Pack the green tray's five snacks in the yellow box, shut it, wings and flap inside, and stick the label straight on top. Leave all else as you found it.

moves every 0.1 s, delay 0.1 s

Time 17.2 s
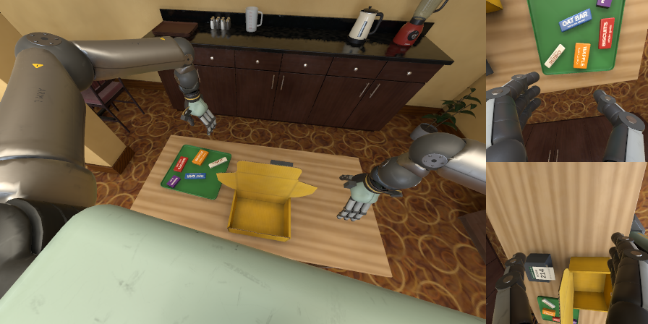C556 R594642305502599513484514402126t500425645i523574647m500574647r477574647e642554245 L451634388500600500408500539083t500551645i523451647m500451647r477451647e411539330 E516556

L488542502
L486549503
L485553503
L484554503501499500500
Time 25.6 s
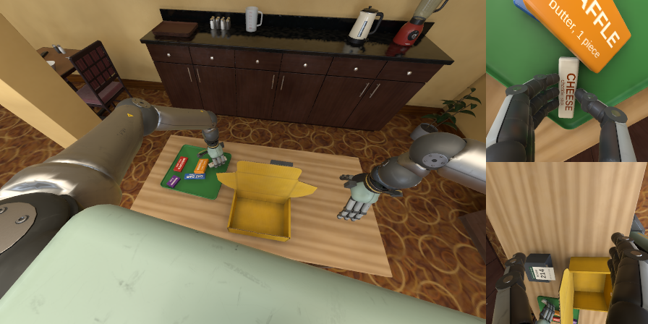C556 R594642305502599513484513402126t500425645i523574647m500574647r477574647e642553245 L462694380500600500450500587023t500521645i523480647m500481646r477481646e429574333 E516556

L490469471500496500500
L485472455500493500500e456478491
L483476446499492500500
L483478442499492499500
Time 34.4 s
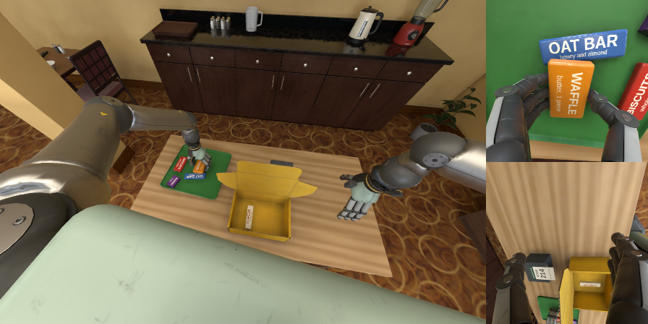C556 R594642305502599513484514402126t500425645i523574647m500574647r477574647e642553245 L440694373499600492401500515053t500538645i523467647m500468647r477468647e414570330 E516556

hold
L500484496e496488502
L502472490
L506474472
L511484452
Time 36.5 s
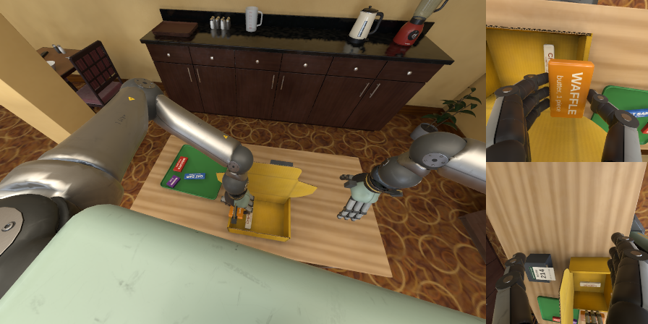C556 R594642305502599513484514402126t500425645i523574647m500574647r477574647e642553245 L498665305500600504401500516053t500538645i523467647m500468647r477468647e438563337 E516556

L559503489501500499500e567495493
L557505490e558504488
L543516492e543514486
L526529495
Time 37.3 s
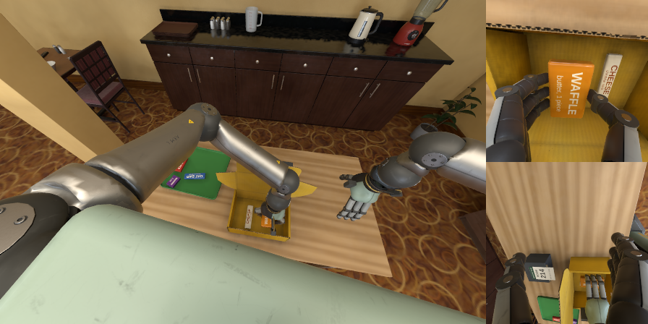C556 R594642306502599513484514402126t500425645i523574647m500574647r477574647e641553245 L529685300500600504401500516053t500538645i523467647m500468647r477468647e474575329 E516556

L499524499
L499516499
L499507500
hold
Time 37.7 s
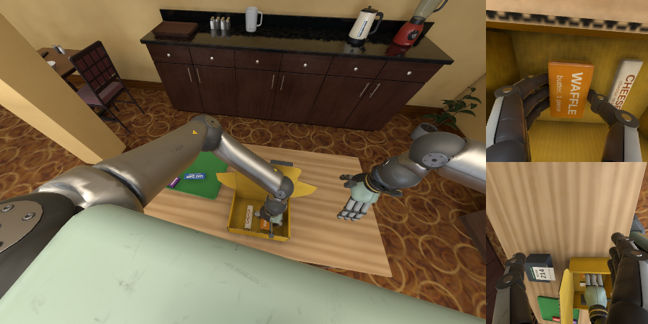C556 R594642305502599513484514402126t500425645i523574647m500574647r477574647e641553245 L529695300501600505401500516053t500538645i523467647m500468647r477468647e473582327 E516556

L498500499
hold
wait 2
L499498499t500490498i500506499m500506499r500506499
Lt500501500i500501500m500501500r500501500
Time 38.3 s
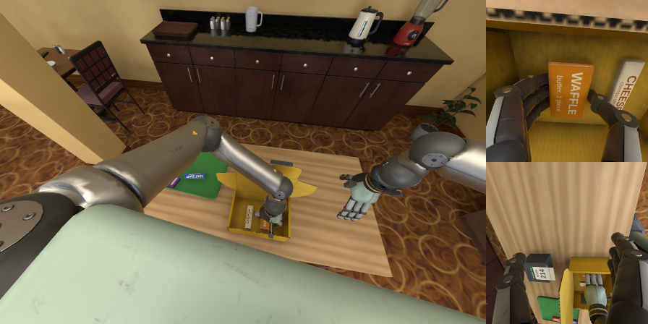C556 R594642305502599513484514402126t500425645i523574647m500574647r477574647e641553245 L529695300501600505401500516053t500538645i523467647m500468647r477468647e473583326 E516556

L499498500i500499500m500499500r500499500
L499497500
Lt500499500i500498500m500498500r500498500
L499496499t500501500
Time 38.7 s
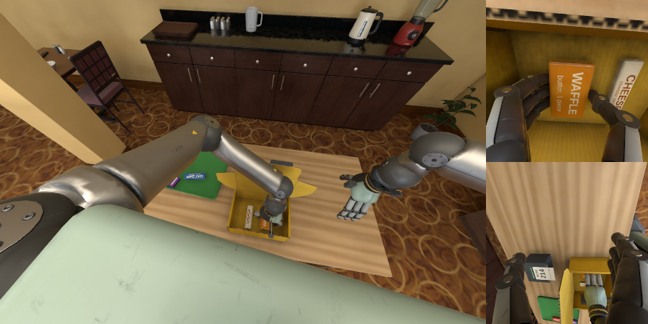C556 R594642305502599513484514402126t500425645i523574647m500574647r477574647e641553245 L529694300501600505401500516056t500540645i523466647m500467647r477467647e473582327 E516556

L499485499t500504500i500495500m500495500r500495500
L499472499t500506500i500493500m500493500r500493500
L499460500t500504500i500494500e500475509
L496452499t500501500e499469510
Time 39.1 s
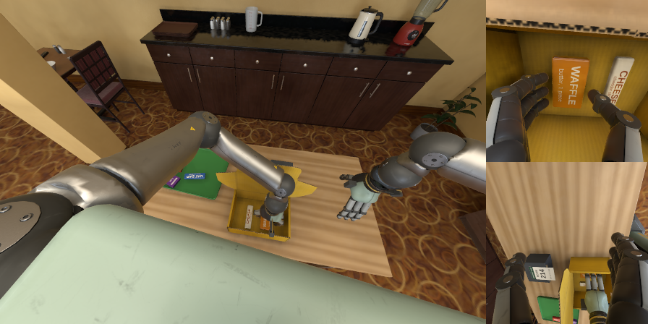C556 R594642305502599513484514402126t500425645i523574647m500574647r477574647e641553245 L529688300501600505401500516063t500543645i523462647m500463647r477463647e472579328 E516556

L487452499500502501500t500498500
L475458499500504501500e485463513
L458472498500506501500e475467513
L445487497500508500500e463478511
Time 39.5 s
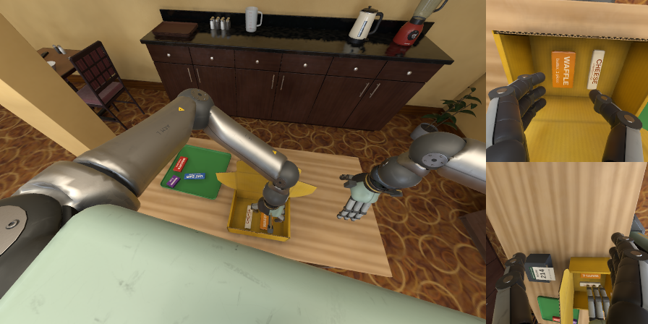C556 R594642305502599513484513402126t500425645i523574647m500574647r477574647e641553245 L523668300501600505402500519067t500544645i523459647m500459647r477459647e469565333 E516556

L439494498500510500500e451489510
L439496500499510501500e442498507
L439498503499512501500
L440500508500515501500
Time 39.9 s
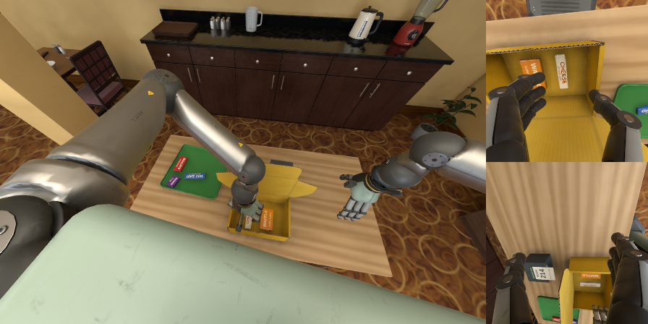C556 R594642305502599513484514402126t500425645i523574647m500574647r477574647e641553245 L499664300502600505405500532066t500543645i523459647m500459647r477459647e448558338 E516556

L442503513500521501500
L443506517499526501500
L448508521499529501500e424502473
L450509526500532501500e429505466
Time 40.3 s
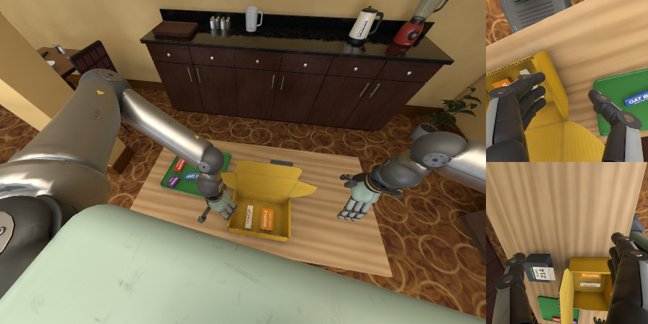C556 R594642305502599513484514402126t500425645i523574647m500574647r477574647e642553245 L474666305501600503419499559066t500543645i523459647m500459647r477459647e417556333 E516556

L454511531500533501500e440506465
L458512536500531501500e456504469
L462513542500526501500e471499478
L466514546500520500500e485496487
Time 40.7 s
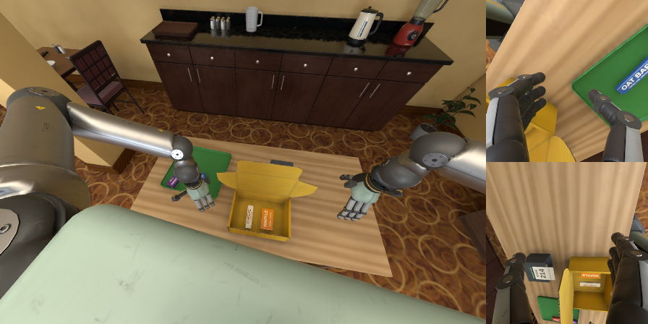C556 R594642306502599513484514402126t500425645i523574647m500574647r477574647e642553245 L454670318501600501454499589066t500543645i523459647m500459647r477459647e391559319 E516556

L470514548500516501500
L473514551500515501500
L477513550500514500500
L480512547501513500500e510511507
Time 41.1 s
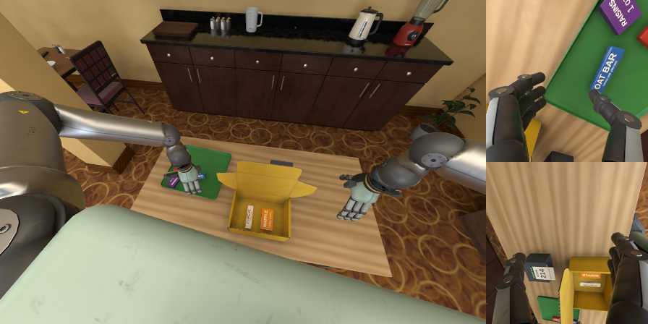C556 R594642306502599513484514402126t500425645i523574647m500574647r477574647e642554245 L440678339500600500479500598066t500543645i523459647m500459647r477459647e388558316 E516556

L484510538501510501500
L489507526501507500500
L495502514501504500500
hold
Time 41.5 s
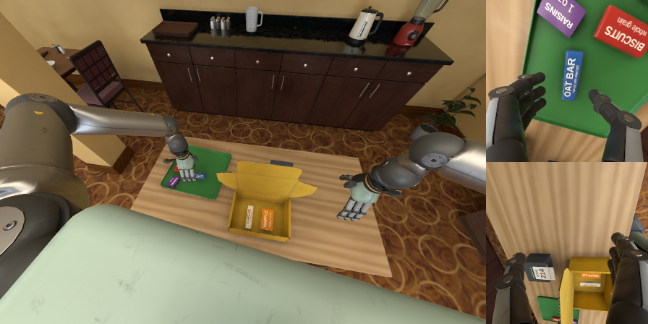C556 R594642305502599513484513402126t500425645i523574647m500574647r477574647e642554245 L433682356500600500495500600066t500543645i523459647m500459647r477459647e391561318 E516556

hold
hold
hold
hold
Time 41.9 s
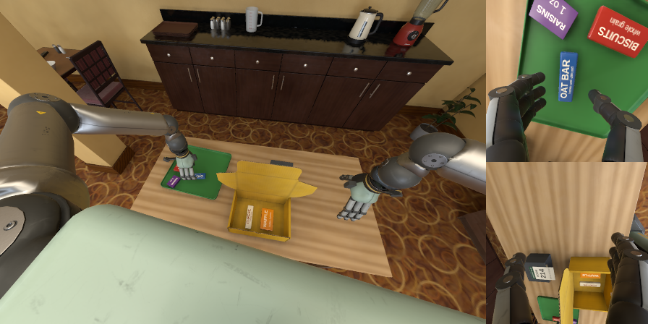C556 R594642305502599513484514402126t500425645i523574647m500574647r477574647e642554245 L433682357500600500496500600066t500543645i523459647m500459647r477459647e392561319 E516556

L501500499
hold
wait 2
L501510500t500496500i500503500m500503500r500503500
L501521501t500495500i500505500m500505500r500505500
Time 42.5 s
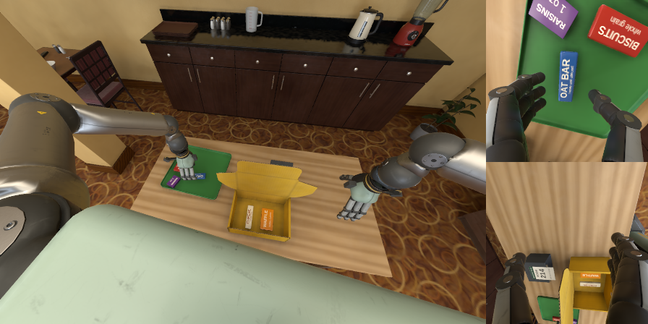C556 R594642305502599513484514402126t500425645i523574647m500574647r477574647e642554245 L433683357500600500496500600066t500543645i523459647m500459647r477459647e392561319 E516556

L500524500t500495500
L500520500t500495500i500505500m500505500r500505500
L500516499t500495500i500505500m500505500r500505500
L501511499t500495500i500505500m500505500r500505500
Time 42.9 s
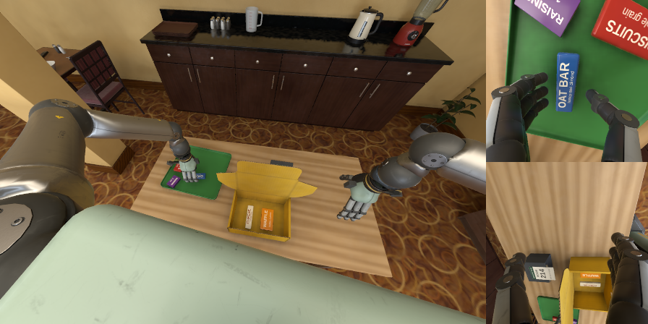C556 R594642305502599513484513402126t500425645i523574647m500574647r477574647e642554245 L433692358500600500496500600057t500538645i523464647m500464647r477464647e396567320 E516556

L500506499t500495500i500505500m500505500r500505500
L500502499t500495500i500505500m500505500r500505500
Lt500495500i500506500m500505500r500506500
L500500499t500495500i500506500m500505500r500506500
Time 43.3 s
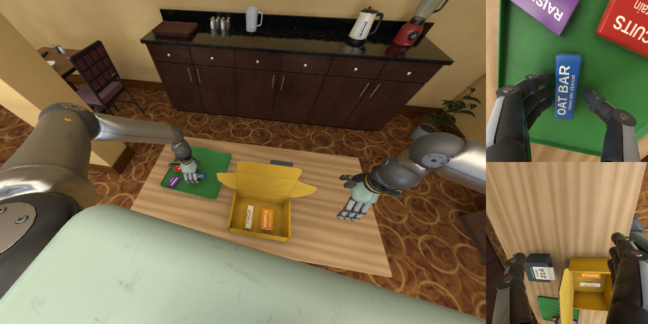C556 R594642305502599513484514402126t500425645i523574647m500574647r477574647e642554245 L433696358500600500496500600046t500533645i523469647m500469647r477469647e397569321 E516556

Lt500495500i500506500m500505500r500506500
Lt500495500i500506500m500505500r500506500
L500500500t500495500i500506500m500505500r500506500
Lt500495500i500506500m500505500r500506500
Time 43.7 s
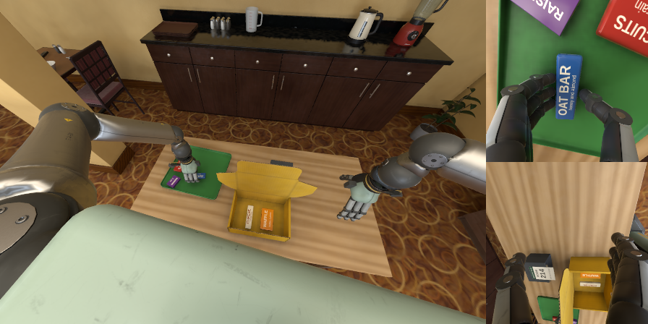C556 R594642305502599513484514402126t500425645i523574647m500574647r477574647e642554245 L433696358500600500496500600035t500528645i523476647m500475647r477476647e397569321 E516556

Lt500500499i500501500m500505500r500501500
Lt500499500i500501500m500501500r500502500
Lt500491497i500505498m500503498r500505498
Lt500483495i500508497m500506497r500509497
Lt500478492i500511496m500510496r500511496
Li500510497m500509498
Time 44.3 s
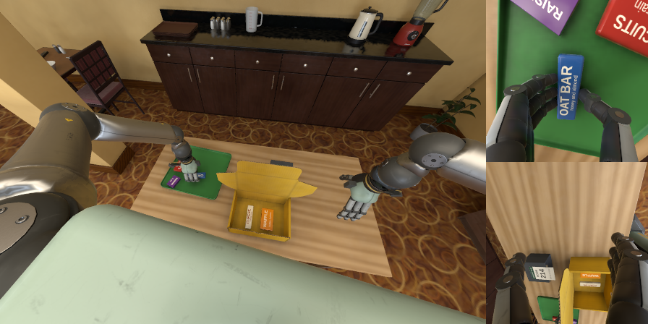C556 R594642305502599513484514402126t500425645i523574647m500574647r477574647e642554245 L433696358500600500496500600030t500526645i523479646m500479646r477479647e397569321 E516556

L499499499t500480493m500509498
hold
hold
L501484497
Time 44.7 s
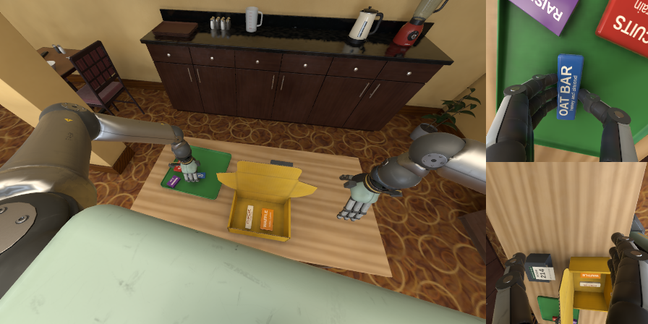C556 R594642305502599513484514402126t500425645i523574647m500574647r477574647e642554245 L433696358500600500496500600029t500525645i523479646m500479646r477479647e397569321 E516556

L503469492500499500500
L508463477500493500500e483480492
L514464462500486500500
L518464452500483499500
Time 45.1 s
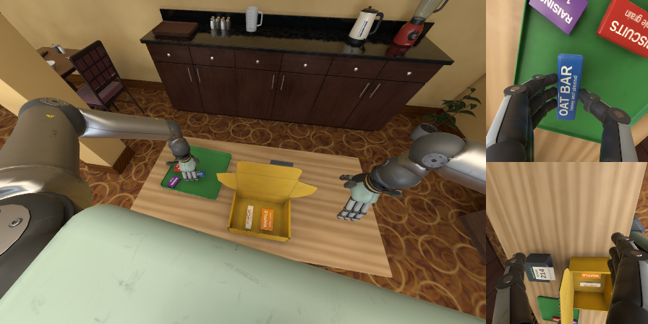C556 R594642305502599513484513402126t500425645i523574647m500574647r477574647e642553245 L435685353500600500491500600029t500525645i523479646m500479646r477479647e392563318 E516556

L520466449500483499500
L524469449500483500500
L529472450500482500500
L536477454499479499500e514497514
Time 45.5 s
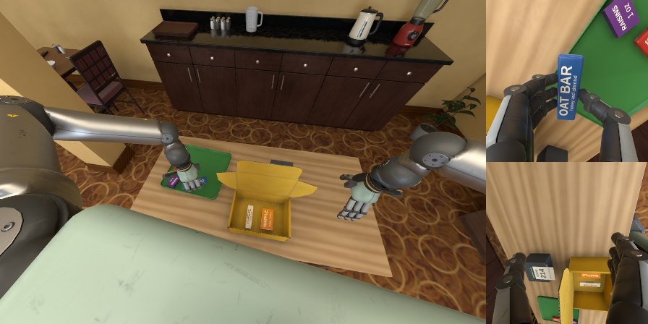C556 R594642306502599513484514402126t500425645i523574647m500574647r477574647e642553245 L444670333501600502466499594029t500525645i523479646m500479646r477479647e385559313 E516556

L543483459499477499500
L551491465500475500500
L556499473500474500500
L560503477500475499500e571515535
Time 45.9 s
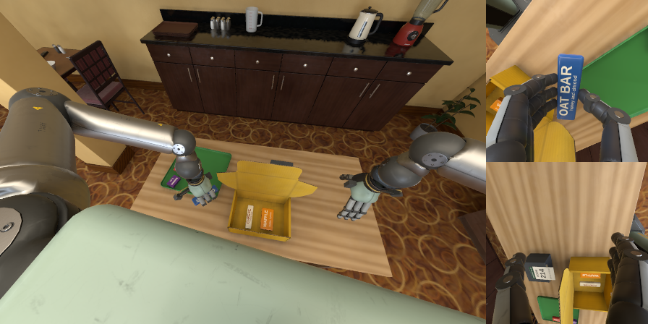C556 R594642306502599513484514402126t500425645i523574647m500574647r477574647e642553245 L463663315501600503437498578029t500525644i523479646m500479646r477479647e397560323 E516556

L561505480500475499500e576511529
L560505482500472499500e579504522
L560505483500469499500e580499514
L553511486500471499500e571501505
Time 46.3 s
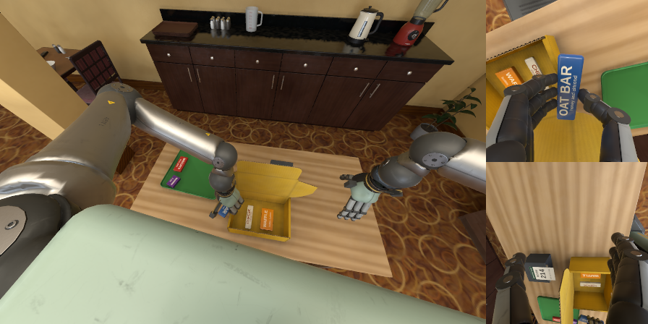C556 R594642305502599513484513402126t500425645i523574647m500574647r477574647e642553245 L489665307501600504412499548029t500525644i523479646m500479646r477479647e429565335 E516556

L543520490501477499500e553513498
L523531495500487499500e527524493
L507539498e505533491
L499540500
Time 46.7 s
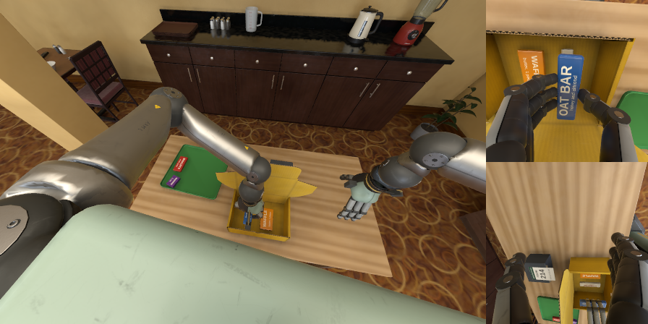C556 R594642305502599513484514402126t500425645i523574647m500574647r477574647e641553245 L507674303500600505401499517029t500525644i523479646m500479646r477479647e452570336 E516556

L497536499
L498526499501500499500
L500517499
L500508500
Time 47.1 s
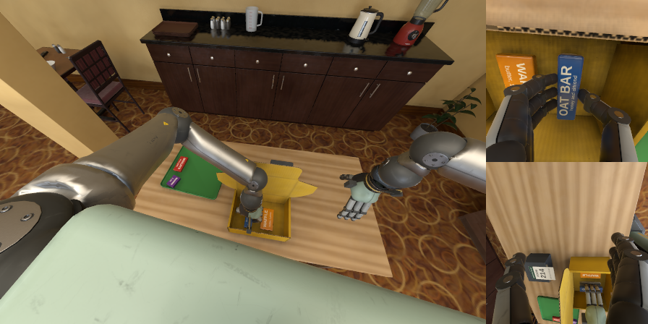C556 R594642305502599513484514402126t500425645i523574647m500574647r477574647e642553245 L508689303500600505401500516029t500525644i523479646m500479646r477479647e452581332 E516556

hold
hold
hold
hold
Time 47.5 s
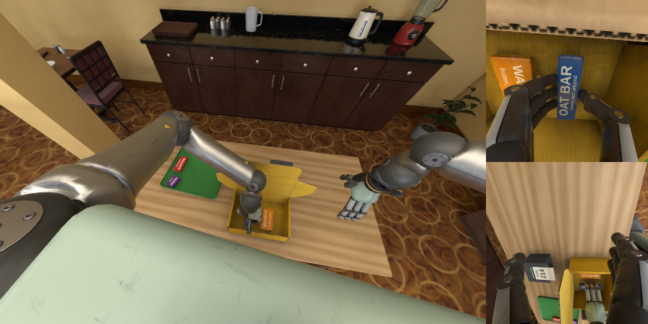C556 R594642305502599513484514402126t500425645i523574647m500574647r477574647e641553245 L508692303501600505401500516029t500525644i523479646m500479646r477479647e452582332 E516556

L499499499
L498499499
hold
hold
hold
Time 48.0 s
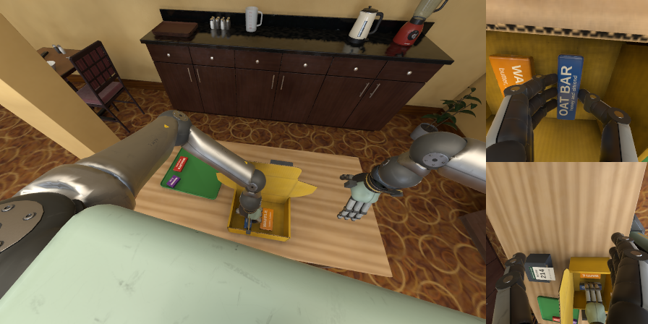C556 R594642305502599513484514402126t500425645i523574647m500574647r477574647e641553245 L507692303501600505401500516029t500525644i523479646m500479646r477479647e452582332 E516556

L499499499t500490498i500505499m500505499r500506499
L499498499t500499500i500501500m500501500r500501500
Lt500501500i500499500m500499500r500499500
L499498499
L499498499t500500499i500499500m500499500r500499500
